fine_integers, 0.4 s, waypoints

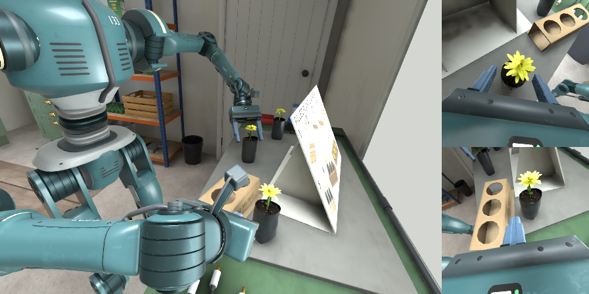R 534 -42 111, -5 81 -58, 100 7 1, 0. L 397 325 102, 49 -50 -71, -72 -69 0, 76. Base. Camera 650 -305 415, -45 76 -46, 85 52 3
53363,-4188,11051,-15809,-17005,-8227,0,39689,32516,10224,24519,-10422,10014,7601,0,0,0

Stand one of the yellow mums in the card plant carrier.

53367,-4190,11060,-15803,-17003,-8230,35,40215,31956,8869,24583,-10475,10001,7601,4,0,0
